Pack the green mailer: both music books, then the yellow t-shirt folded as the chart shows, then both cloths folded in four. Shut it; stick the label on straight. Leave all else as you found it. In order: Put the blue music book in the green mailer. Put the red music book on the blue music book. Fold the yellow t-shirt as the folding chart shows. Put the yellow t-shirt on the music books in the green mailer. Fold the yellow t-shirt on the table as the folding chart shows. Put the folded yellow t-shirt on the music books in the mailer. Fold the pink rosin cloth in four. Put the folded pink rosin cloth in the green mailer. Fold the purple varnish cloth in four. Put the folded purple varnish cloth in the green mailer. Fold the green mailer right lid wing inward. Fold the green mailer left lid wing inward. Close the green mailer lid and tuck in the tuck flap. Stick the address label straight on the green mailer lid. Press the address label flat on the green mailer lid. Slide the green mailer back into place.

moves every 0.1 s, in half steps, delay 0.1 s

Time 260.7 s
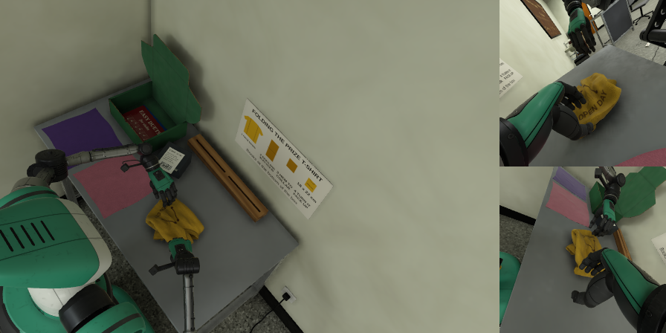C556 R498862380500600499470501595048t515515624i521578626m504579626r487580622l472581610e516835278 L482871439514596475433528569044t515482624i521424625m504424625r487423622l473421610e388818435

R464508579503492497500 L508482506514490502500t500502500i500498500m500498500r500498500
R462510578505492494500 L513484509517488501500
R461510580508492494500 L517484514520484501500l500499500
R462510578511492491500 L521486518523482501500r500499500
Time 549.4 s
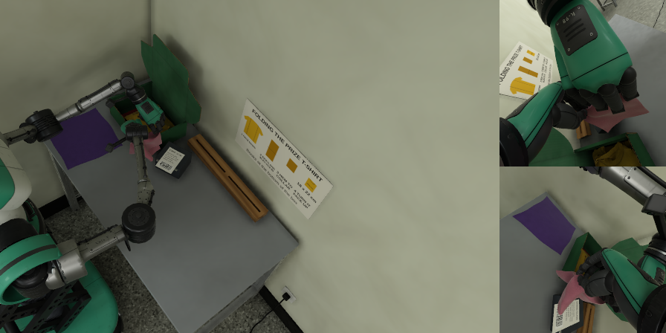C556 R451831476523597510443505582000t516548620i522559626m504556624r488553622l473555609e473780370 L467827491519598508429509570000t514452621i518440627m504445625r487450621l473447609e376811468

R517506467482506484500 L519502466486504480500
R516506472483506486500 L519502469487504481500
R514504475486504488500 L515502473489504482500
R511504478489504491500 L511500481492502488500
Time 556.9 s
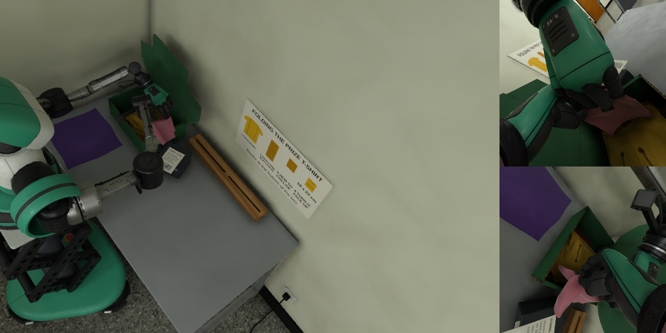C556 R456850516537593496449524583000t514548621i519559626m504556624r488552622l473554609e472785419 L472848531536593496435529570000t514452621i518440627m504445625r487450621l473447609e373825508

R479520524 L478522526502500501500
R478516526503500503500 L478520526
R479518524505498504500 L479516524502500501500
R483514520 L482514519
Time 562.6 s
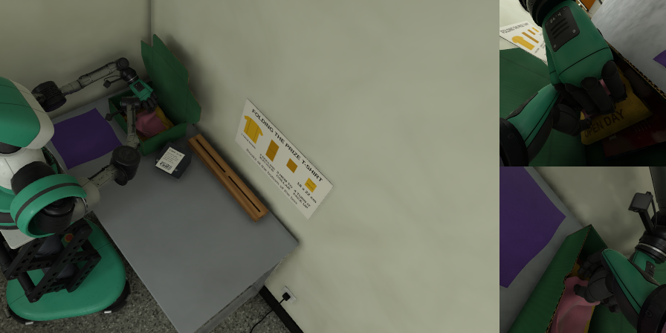C556 R437867539527596511443507582023t515528625i521565625m504566625r488566622l473568609e452802433 L453865553528596504431517570024t515472625i521434625m504434625r487433621l473432609e366822513

R509444486499500507500 L513444490505498507500
R511448481501500508500i500502500m500502500l500502500e539478478 L515448489505496507500r500498500
R513458472501504508500t500499500i500502500r500501500e543480471 L514458486503494505500t500502500i500499500m500499500l500499500
R519464456501512508500t500499500r500501500 L514464480502490501500t500501500l500499500
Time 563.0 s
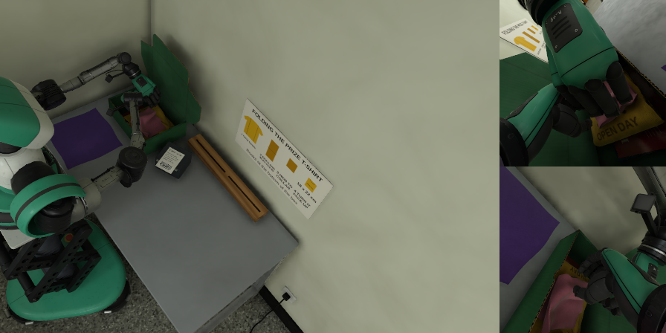C556 R439856535522597511443503582028t515525625i521568625m504569625r488569622l473571609e460798429 L455855551524597509429511569028t515475624i521432625m504432625r487431621l473429609e366821514

R524466441502520510500m500501500r500501500l500501500 L515464476500486500500t500501500i500499500m500499500r500499500l500498500
R530468428501526511500t500499500r500501500 L516468472500482503500t500501500l500499500
R532470422501530511500t500498500i500501500m500501500r500501500l500501500 L519468471500480503500i500499500m500499500r500499500l500499500
R533472418501532511500l500501500 L520470470502480501500t500501500i500499500
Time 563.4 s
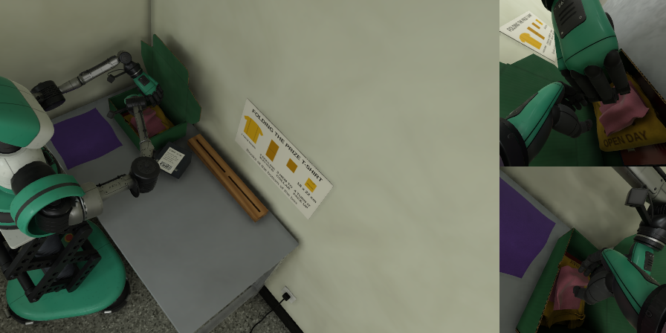C556 R445849521517598509459498591030t515524624i521570625m504570625r488570622l473572609e473796415 L459847546520597512420509560031t515476624i521431625m504431625r487430621l473428609e365823513

R531474417499532510500i500501500m500501500r500501500l500501500e547486419 L516474472500480500500t500501500i500499500m500499500r500499500l500499500
R529478422499530510500l500501500e538486427 L515476473500480500500t500501500i500499500
R524482431499526507500t500499500i500501500m500501500r500501500l500501500 L514480478499482502500t500502500i500499500m500499500r500499500l500499500
R520486446499522507500l500501500 L510486482499486502500t500501500
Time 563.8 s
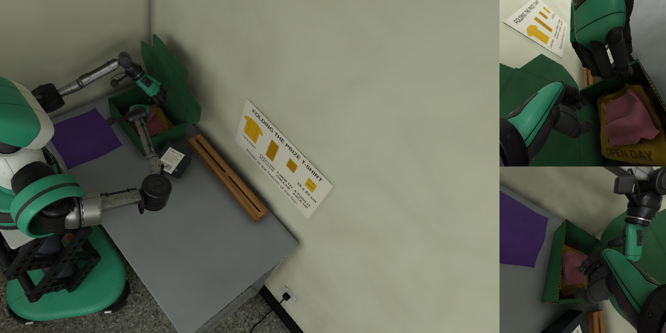C556 R451844506512599507477496597032t515523624i521570625m504571625r488571622l473573609e482794399 L462842541518597514413509549032t515477624i521430625m504430625r487429621l473427609e365825511

R514488462499516504500r500501500 L508488488500490500500
R508496481
L503498497
R500500500499500502500
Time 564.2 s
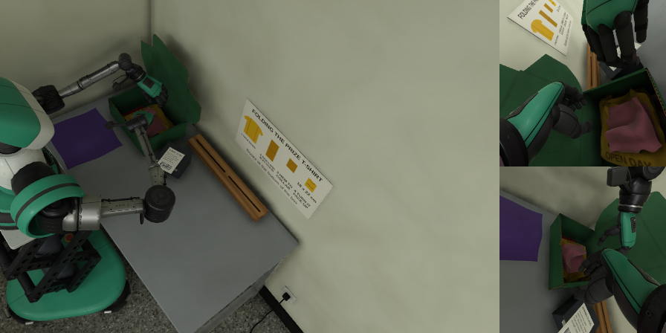C556 R453843500511599506486495599034t515522624i521571625m504571625r488572622l473574609e483793394 L463841539517597515410509544034t515477624i521429625m504429625r487429621l473427609e365826511

L500500500
hold
L500502500t500497500i500503500m500503500r500503500l500502500
L497512503500502500500t501496500i500502500m500501500r500504500l500503500
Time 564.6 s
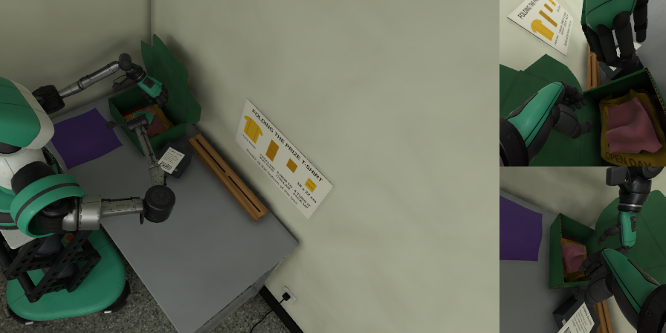C556 R453843500510599506486496599034t515522624i521571625m504571625r488572622l473574609e483793394 L463841539517597515411509544034t515477624i521429625m504429625r487429621l473427609e365826511

L498524506500504500500t501489498i500505499m500503499r500506500l500506500
L497538510500508500500t500496500i500504500m500504500r500503500l500503500
L497548510500510500500t500497500i500504500m500505500r500505500l500505500
L495554512499510502500t499499501i500503501r500505500l500505500
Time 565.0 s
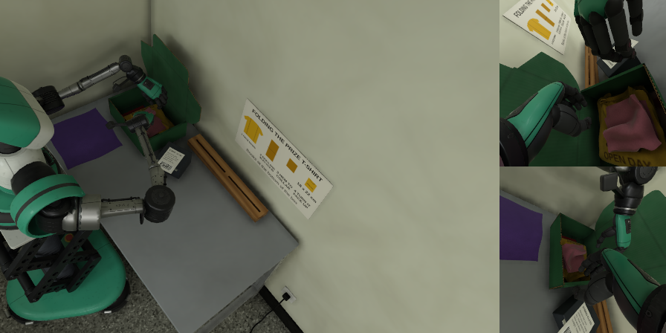C556 R453843500510599506486496599034t515522624i521571625m504571625r488572622l473574609e483793394 L463847540517597514412509547021t515470624i521434625m504433625r487434621l473432609e364827510

L498554512498510499500t500497500i500504500m500505500r500505500l500505500
L498554509498510499500t500497500i500505500m500505500r500505500l500506500
L498554506499508502500t500496500i500506500m500505500r500505500l500505500
L499552504500508503500i500505500m500505500
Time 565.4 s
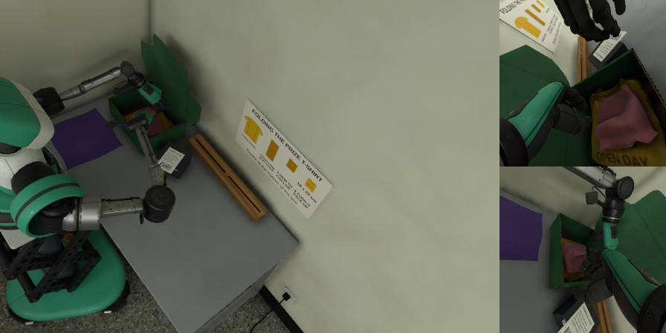C556 R453843500510599506486496599034t515522624i521571625m504571625r488572622l473574609e483793394 L462858542518598512416509553014t515468624i521439625m504439625r487440622l473438610e365827509

L500552503500506503500t500496500i500504500m500504500l500502500
L502548501500506503500t500498500m500501500
L500542500t501491497i500505498m500502499
L500536500t500499500i500501500m500501500r500502500l500502500
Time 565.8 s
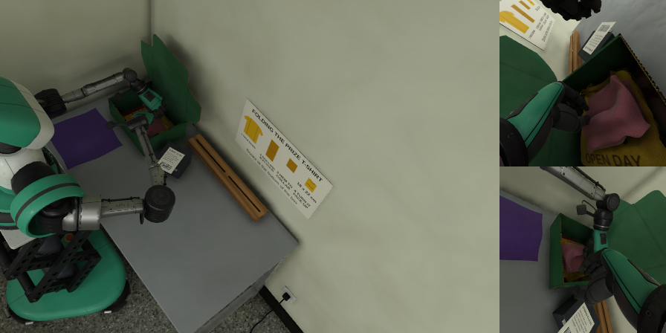C556 R453843500510599506486496599034t515522624i521571625m504571625r488572622l473574609e483793394 L463870543517598511418508557004t515462624i521445625m504443625r487443622l473441610e368827508

L501534498t500495498i500503499m500502499r500506500l500506500
L504524495t500492497i499505498m501503499
L508512491t499502501i500499500m500500501r500498500l500499500
L512506486500502497500t500502501i500499500m500499500r500501500l500501500
